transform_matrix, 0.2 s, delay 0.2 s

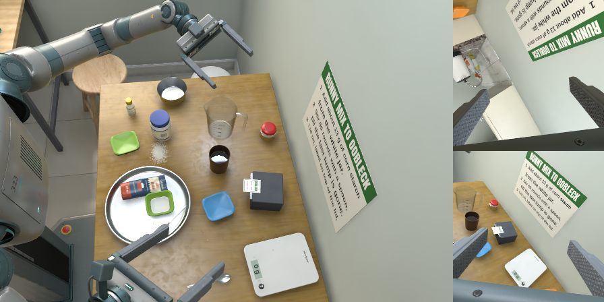R 474 -269 539, 71 50 -50, 67 -70 24, 128. L 661 234 474, 50 -86 -7, 83 45 33, 128. Base. Camera 470 -450 1237, 14 48 -87, 98 -19 6
right matrix: 0.227 0.670 0.707 0.474 0.506 -0.701 0.502 -0.269 0.832 0.244 -0.498 0.539; gripper: 0.128
left matrix: 0.254 0.828 0.499 0.661 0.225 0.451 -0.863 0.234 -0.941 0.332 -0.072 0.474; gripper: 0.128
base: 0.000 0.000 0.000

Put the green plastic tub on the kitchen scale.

right matrix: 0.226 0.670 0.707 0.474 0.507 -0.701 0.502 -0.268 0.832 0.245 -0.498 0.540
left matrix: 0.251 0.829 0.499 0.658 0.229 0.450 -0.863 0.229 -0.941 0.331 -0.077 0.465
